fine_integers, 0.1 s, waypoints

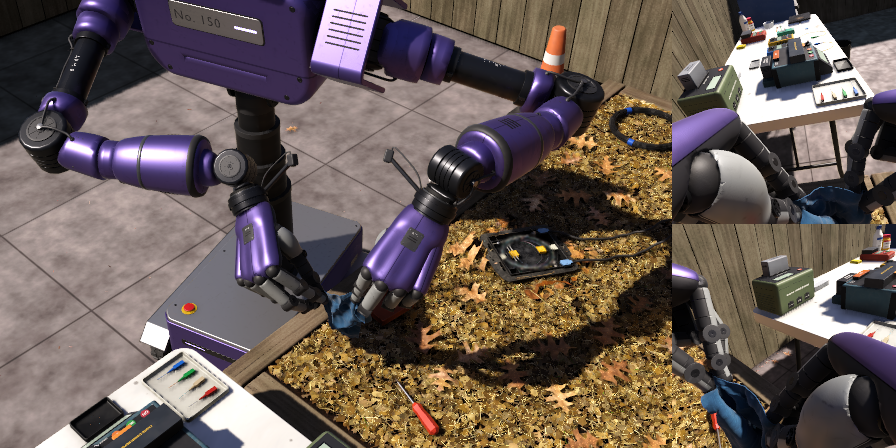R 508 446 778, -19 64 -74, 97 22 -5, 0, tips 26 70 218, 42 89 220, 11 90 220, -18 75 98, -39 73 89. L 513 569 833, -4 -35 -94, -100 -2 5, 0, tips 24 -71 219, 42 -87 220, 11 -90 219, -18 -75 98, -39 -73 89. Camera 1665 1085 2066, -69 -35 -63, -45 89 0
50761,44609,77783,-15676,-19258,-5467,0,2607,6953,21784,4154,8853,21958,1144,8953,22023,-1769,7539,9787,-3891,7346,8867,51259,56913,83267,20387,-19795,3136,0,2404,-7053,21910,4161,-8718,21954,1069,-9045,21873,-1778,-7479,9799,-3889,-7326,8895

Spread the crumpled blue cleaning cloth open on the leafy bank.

49434,43920,78783,-15638,-19457,-5269,29,2821,8821,21125,3884,7938,21598,1032,7969,21541,-1744,7535,9809,-3765,7263,8855,50919,56719,82267,18844,-21107,3092,0,2762,-9396,21152,3927,-7839,21601,1015,-8328,21506,-1816,-7526,9746,-3811,-7318,8896
